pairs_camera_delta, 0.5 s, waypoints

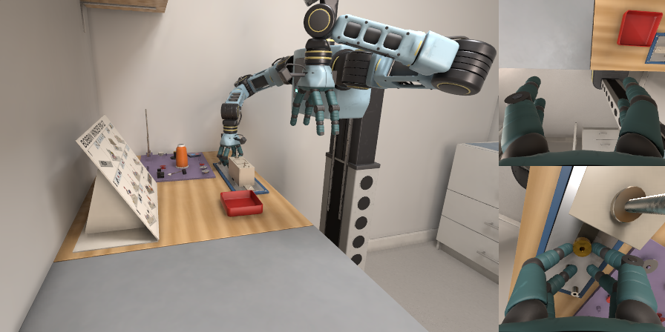R -81 -11 1313, -2 96 29, -72 19 -67, 24, tips 18 -19 131, 19 20 131, -19 15 130, -19 -15 130. L 150 -98 728, -2 96 29, -31 -28 91, 112, tips 19 66 131, 19 -66 131, -19 -66 131, -19 66 131. Base. Camera 406, 2 -96 -29

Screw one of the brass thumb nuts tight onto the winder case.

R: position x=+17 y=-1 z=+5 rotation rx=-0.9 ry=+53.7 rz=+16.2 grip=-20 thumb thumb_x=+0 thumb_y=+13 thumb_z=-5 index index_x=+0 index_y=-19 index_z=-8 middle middle_x=+0 middle_y=-17 middle_z=-6 ring ring_x=+0 ring_y=+17 ring_z=-6 | L: position x=+0 y=+0 z=+0 | base forward=+0 left=+0 turn_left=+0.0
